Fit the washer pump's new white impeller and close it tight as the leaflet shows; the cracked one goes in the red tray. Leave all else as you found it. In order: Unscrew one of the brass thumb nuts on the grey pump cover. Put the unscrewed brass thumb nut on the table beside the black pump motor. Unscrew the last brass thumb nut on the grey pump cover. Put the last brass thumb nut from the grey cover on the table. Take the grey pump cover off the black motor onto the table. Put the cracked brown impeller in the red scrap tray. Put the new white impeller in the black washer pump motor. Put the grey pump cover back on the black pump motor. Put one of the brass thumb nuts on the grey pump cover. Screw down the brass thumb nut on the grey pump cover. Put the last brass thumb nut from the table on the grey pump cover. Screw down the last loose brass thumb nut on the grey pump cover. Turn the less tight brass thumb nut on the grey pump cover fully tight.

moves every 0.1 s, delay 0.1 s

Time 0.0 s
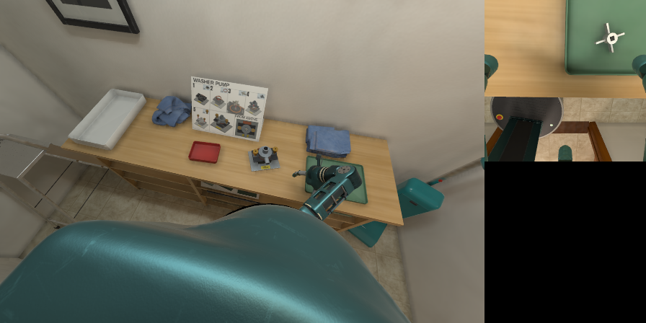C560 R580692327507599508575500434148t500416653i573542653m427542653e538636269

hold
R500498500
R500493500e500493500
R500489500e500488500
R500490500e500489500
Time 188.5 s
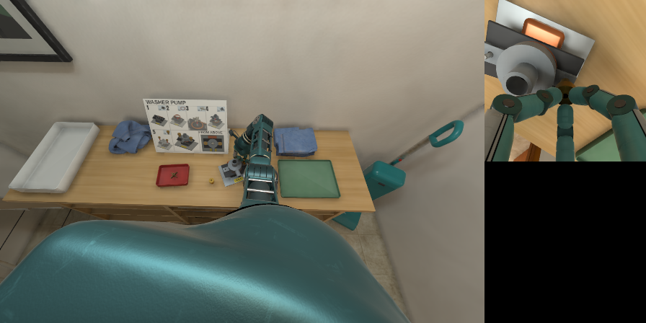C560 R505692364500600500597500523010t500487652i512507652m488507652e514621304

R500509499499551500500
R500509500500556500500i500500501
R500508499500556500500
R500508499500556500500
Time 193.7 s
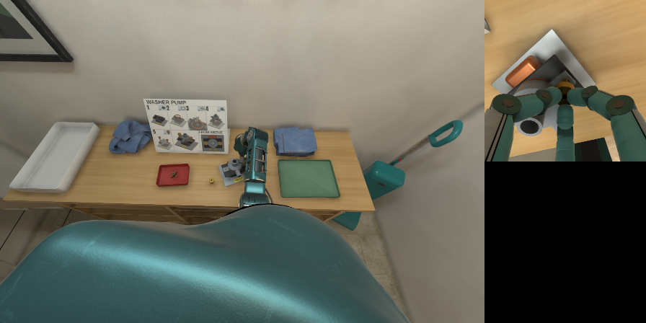C560 R505692365500600499558499418009t500486652i510506651m489507652e510635287

R500502499501536500500m499500502
R500496500i504502502
R500495500500486500500i504502502
R501496500500462500500i501501501
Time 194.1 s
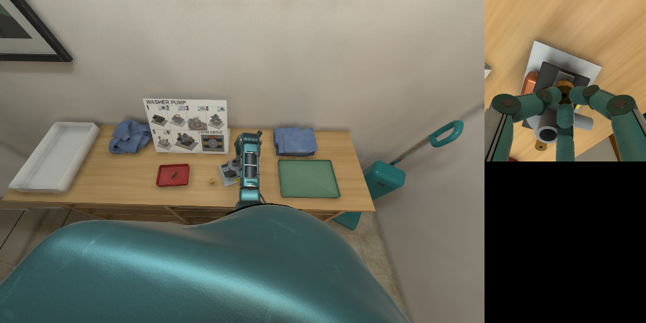C560 R505691364500600499523499403011t500486652i513507653m488507653e507638281

R501498500501449500500i499499499m500500499
R500499501501445500500i498499499
R500499502500445501500
R500499502500446501500
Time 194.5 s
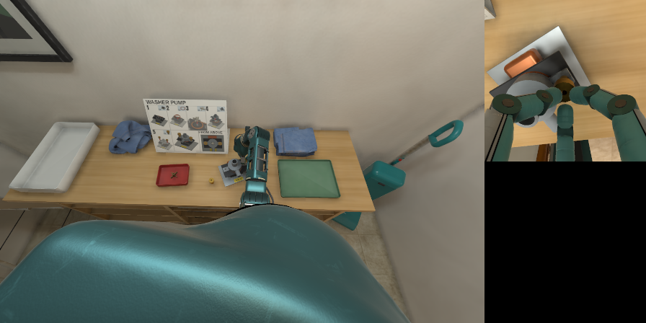C560 R504691364501600500583499444011t500487652i512507653m488507653e511635287

R501500501500446501500
R501500501499447500500
R500504500499463500500
R499510500500486500500
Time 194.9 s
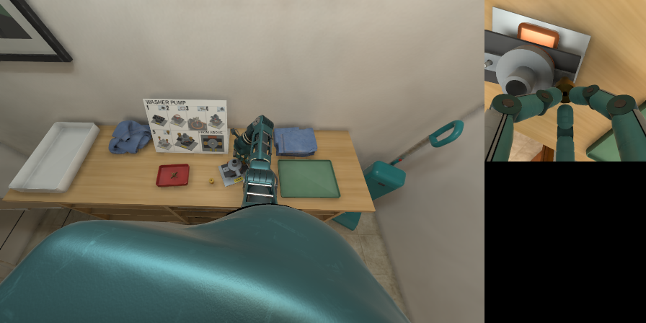C560 R505691364501600500599499510011t500487652i512507653m488507652e514624301

R500510500500515500500
R500508499500540500500
R500508498500552500500m502499500
R500508498500556500500i502501502
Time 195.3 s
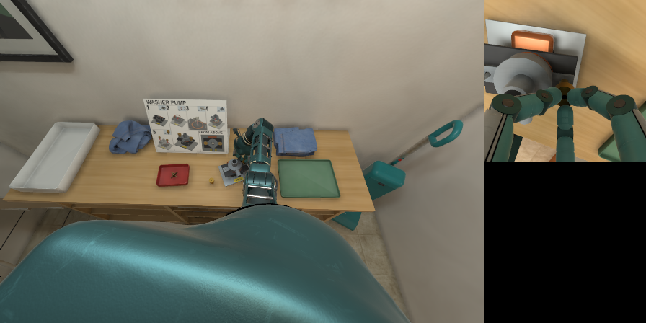C560 R505693365501600500599499487010t500487652i510506651m487507653e514625300

R500508499499556500500t500500501
R500508499500556500500i503502503
R500508499500556500500m503498500
R500508499501554500500i504502503m503498499
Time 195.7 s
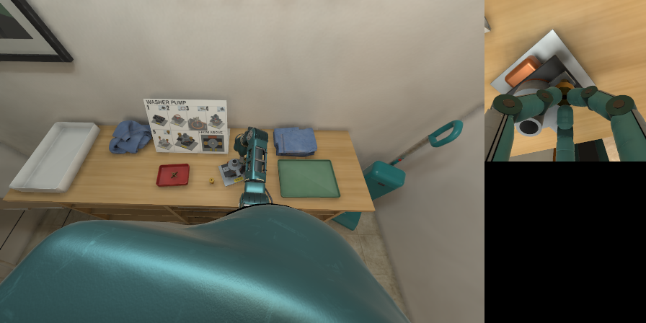C560 R505692365501600499559499420010t500487653i510506651m487507653e510635287

R500508499501538500500
R500508499501517500500i505503503
hold
Rt500500499m504498498
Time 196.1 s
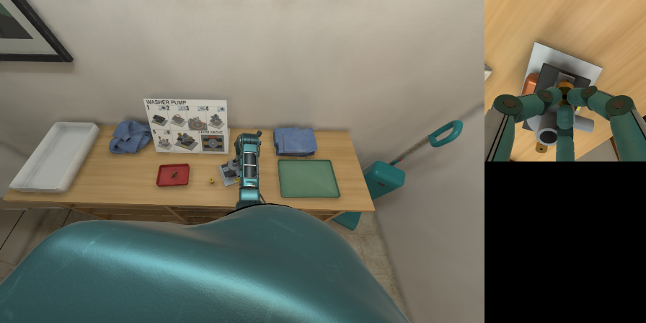C560 R505692365501600500520500402010t500487653i510506652m487507653e507638282

Ri506503503
R500503500
R500497499
R501495499499485501500i507504503m504497498
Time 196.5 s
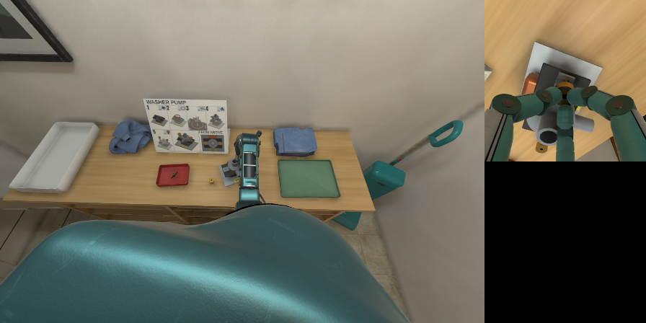C560 R505692364501600500520500402010t500486652i510506652m488507653e507638282

R501496500500463501500
R501497501500450501500i499499499m499501500
R501498500500446500500i496498498m498501501
R500499501501445500500
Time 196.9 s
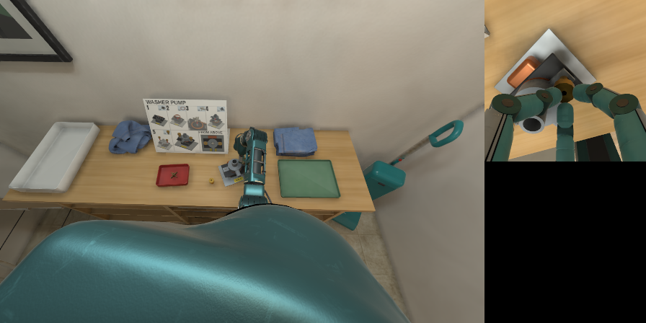C560 R505691364501600499568499427012t500487652i515509654m490506651e510636285

R500500502500445501500m498501501
R500500502499446501500
R500500501500446501500
R500504500500461501500
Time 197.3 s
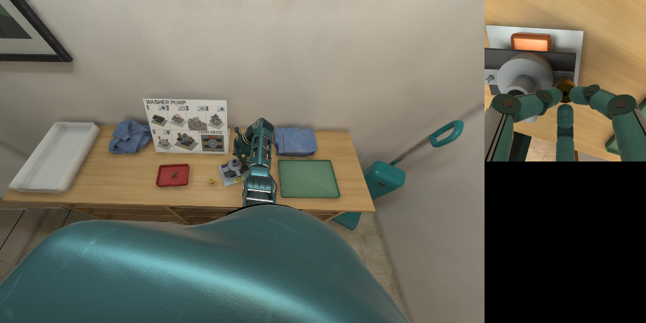C560 R505691364501600500600499499011t500487652i512507653m489507652e513627297

R500510500
R500510500500513500500
R500509499500538499500
R500508499499551500500
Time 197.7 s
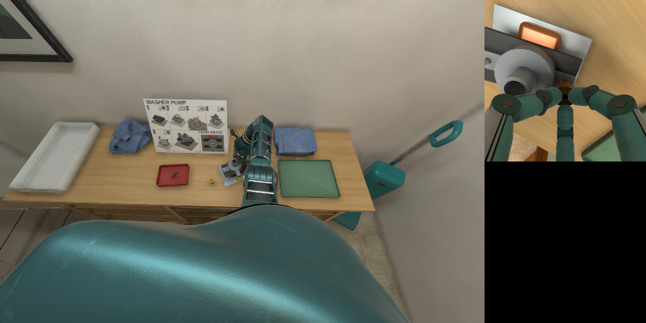C560 R505692365500600501600500508010t500487652i511507652m488507652e514622304

R500508499499555500500
R500508499500557500500
R500508499501557500500i501501502
R500508499501556500500t500500501m500500502
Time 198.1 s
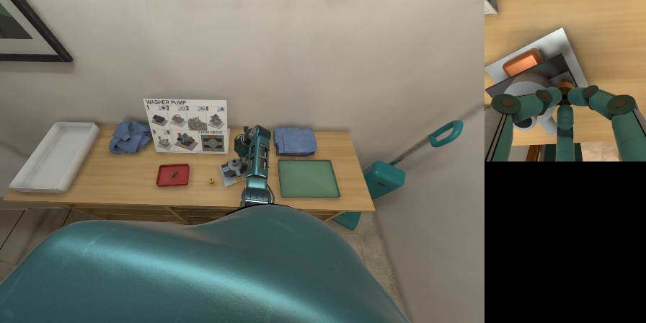C560 R505692365501600499576499435010t500486652i511506651m488507651e512633290

R500508499500554500500
R500504499501540500500
R500498499501519500500i503501502
R500495500500492500500
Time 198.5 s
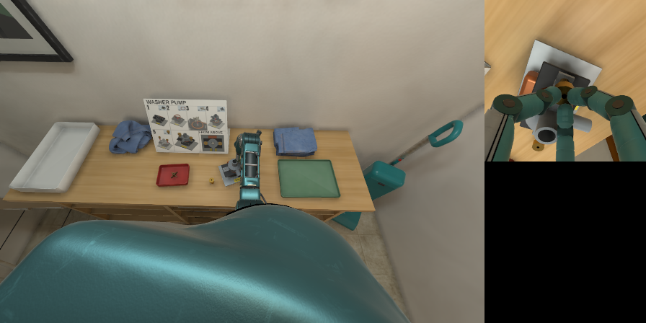C560 R505692364500600499521499402009t500486653i510506652m489506652e508638282

R500496500500466500500t500502499
R501497500501450500500t500501499i500500499m500500499
R501499500501446500500
R500499501500445501500
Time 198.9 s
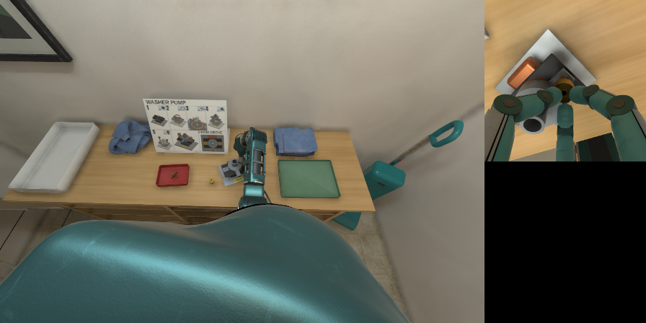C560 R505691364501600499567499426010t500487653i512507653m489507653e510636284

R500500502500445501500
R501500502500445501500
R500500501499446500500
R500503500499460500500
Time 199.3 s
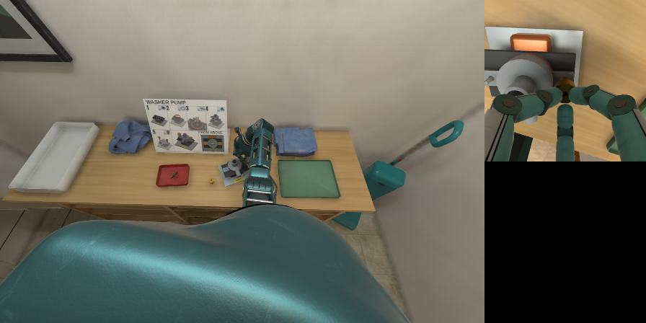C560 R505691364501600500599499487010t500487652i512507653m489507652e513628296

R500509500500481501500
R500510500500509500500
R500509500500536499500
R500509499500551500500m500500501
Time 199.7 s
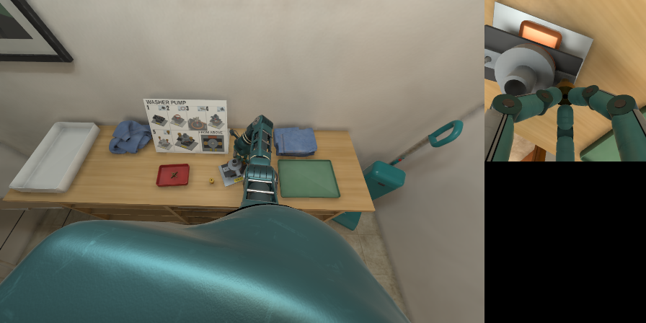C560 R505692365500600500599500517010t500487652i511506652m488507652e514622304

R500508499500556500500
R500508499500556500500
R500508500500556500500i501501502
R501508499501556500500
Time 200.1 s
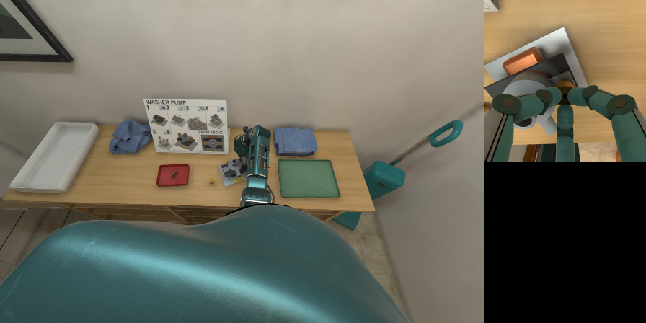C560 R505692365501600499583499445010t500486653i511506651m489507652e512633290

R501508499501555500500i502501502m500500502
R500508500501542500500
R500508500501521500500i503502502
hold
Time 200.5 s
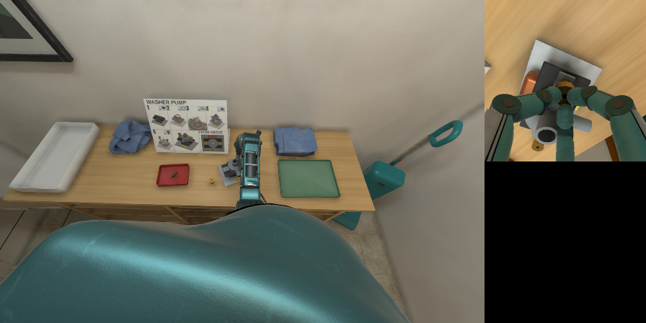C560 R505692365500600500522500402009t500486653i510506652m489506652e508637283

Ri504502502m499501502
hold
R501503500t500495500i509505502m493504502
R501493500500499500500t500488500i516509502m487508502
R500487500500495500500t500483500i522513501m479512501
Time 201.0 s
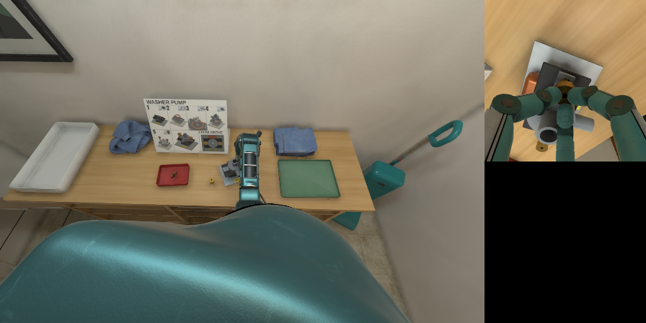C560 R505692365500600500520500402010t500485653i511507652m489506652e507638282

R497485499500488500500t500488499i514508499m486508499
R494488496500482500500t500494500i504502499m494503499
R491490495501481500500i498499499m501500499
R487493494500481500500
